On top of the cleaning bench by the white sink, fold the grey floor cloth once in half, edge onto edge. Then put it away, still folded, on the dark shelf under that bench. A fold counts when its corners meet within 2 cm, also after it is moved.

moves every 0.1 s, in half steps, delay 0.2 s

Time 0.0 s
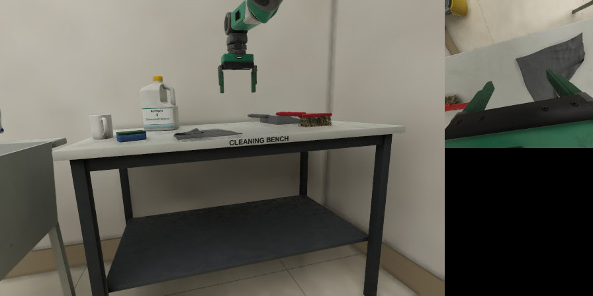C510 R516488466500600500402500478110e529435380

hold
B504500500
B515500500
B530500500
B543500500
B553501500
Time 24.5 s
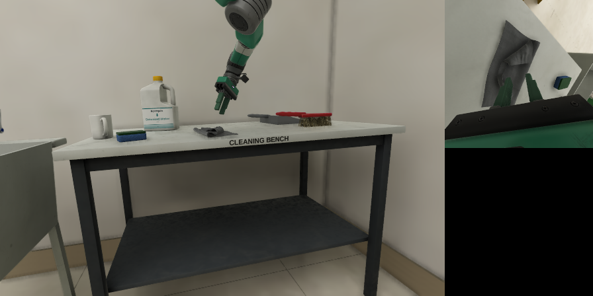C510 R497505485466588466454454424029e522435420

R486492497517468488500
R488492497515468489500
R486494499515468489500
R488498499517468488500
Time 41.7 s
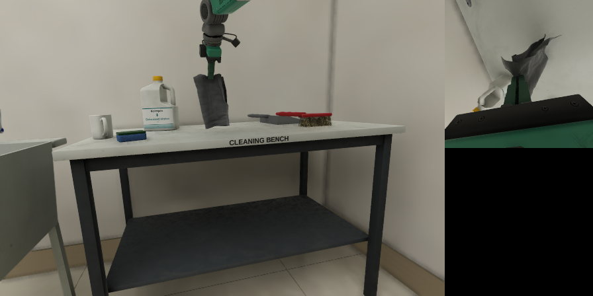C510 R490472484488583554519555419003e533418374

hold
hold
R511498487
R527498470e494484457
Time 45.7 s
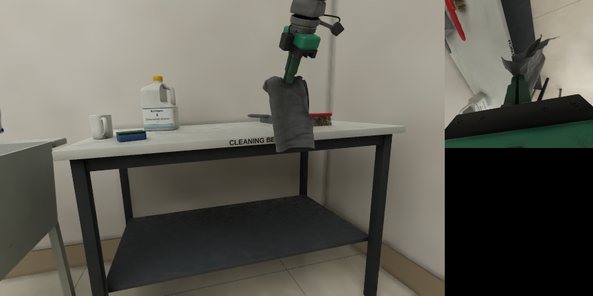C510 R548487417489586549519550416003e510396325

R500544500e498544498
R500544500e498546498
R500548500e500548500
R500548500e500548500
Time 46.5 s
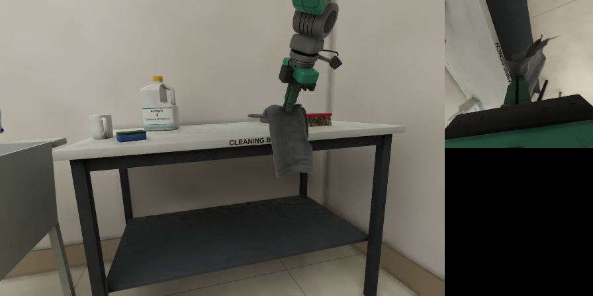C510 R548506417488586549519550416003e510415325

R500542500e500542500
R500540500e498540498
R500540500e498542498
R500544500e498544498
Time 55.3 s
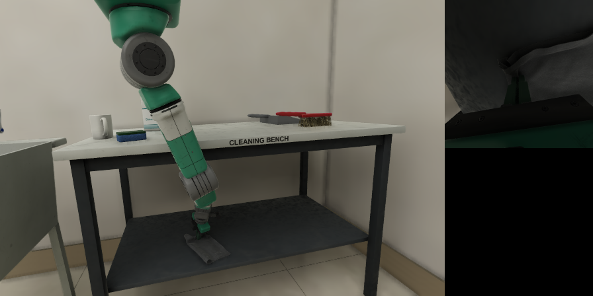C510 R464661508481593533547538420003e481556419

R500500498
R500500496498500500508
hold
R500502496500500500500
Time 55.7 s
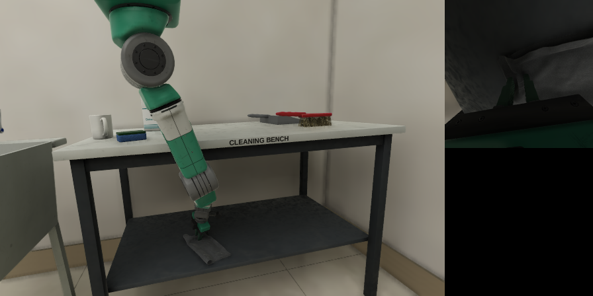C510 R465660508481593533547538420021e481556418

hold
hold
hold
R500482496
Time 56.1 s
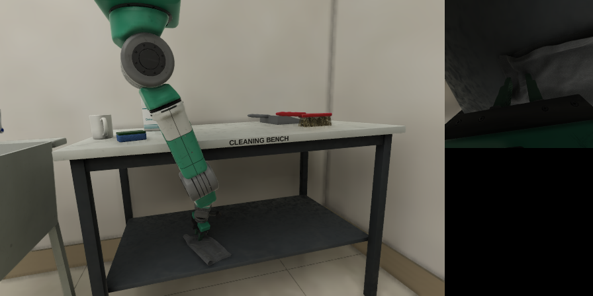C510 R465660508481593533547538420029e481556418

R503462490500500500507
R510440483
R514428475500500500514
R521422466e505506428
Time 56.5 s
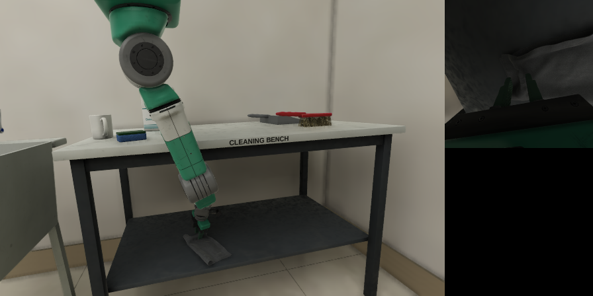C510 R465656507481593533547538420036e480557414

R526426458500500500514
R533430451
R529436450498500500506
R520448458e543482452
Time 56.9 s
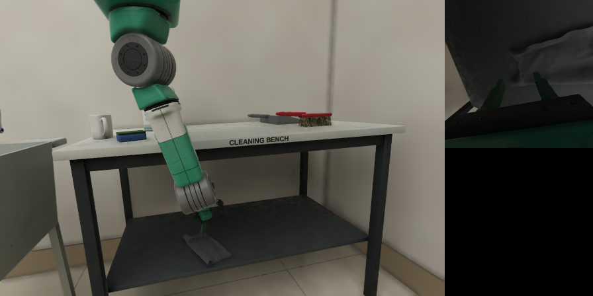C510 R469641501482593533547538420064e482558399

R513462469e527488466
R505480484
hold
hold
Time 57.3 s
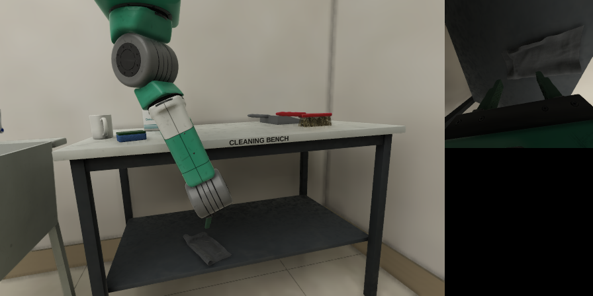C510 R474630492482593533547537420070e491555389

hold
R500500498
R509500491500500502500
R522502478502500502500
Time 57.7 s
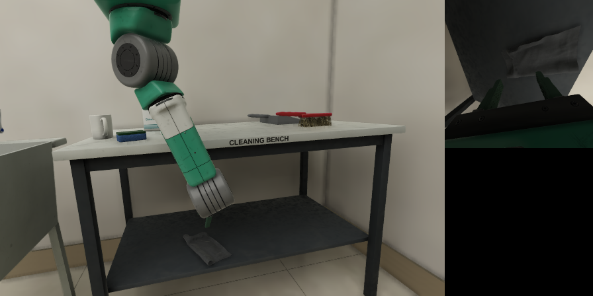C510 R474629492482593532547537420070e491555388

R540504460504500502500
R558506439506498503500e535472443
R567510428506498505500e534466435
R569512426506500505500e534464435
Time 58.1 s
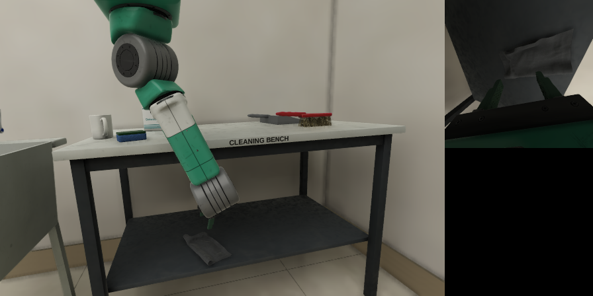C510 R478629487481592534547539420070e495552384

R569514426506500505504e532462439
R571516426506500505500e527462444
R569520426506500505509e525462452
R569522426e520466460
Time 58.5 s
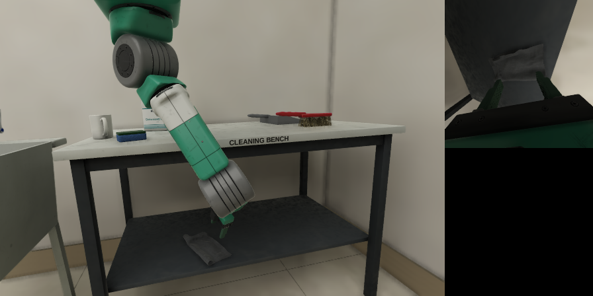C510 R492632472478590537546543422072e502545370

R569526428504500502507e515472465
R567526430506498505500e511478471
R558524439506500505503
R542518454504500502500
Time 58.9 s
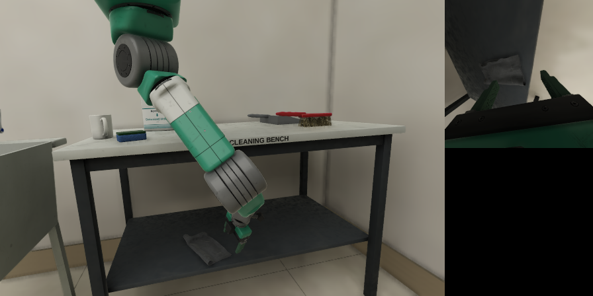C510 R507636457476588541545547424088e506538361

R525512472
R511506489
R504502498
hold
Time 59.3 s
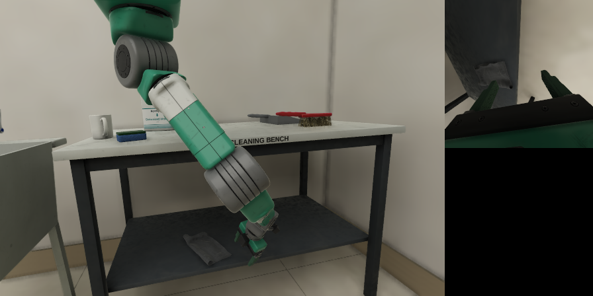C510 R516640447474586543544550426091e507536358

hold
hold
hold
hold
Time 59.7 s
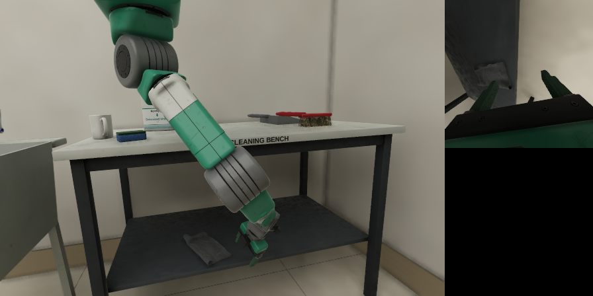C510 R517640446474586543544550426091e507536358

hold
hold
hold
hold
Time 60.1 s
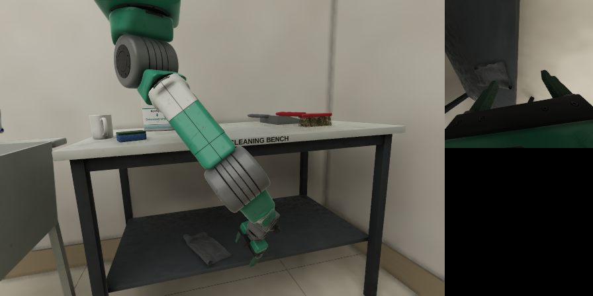C510 R517640447474586543544550426091e507536358

hold
hold
hold
hold
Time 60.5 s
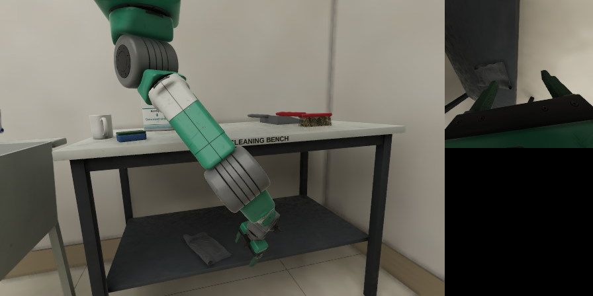C510 R517640447474586543544550426091e507536358

done
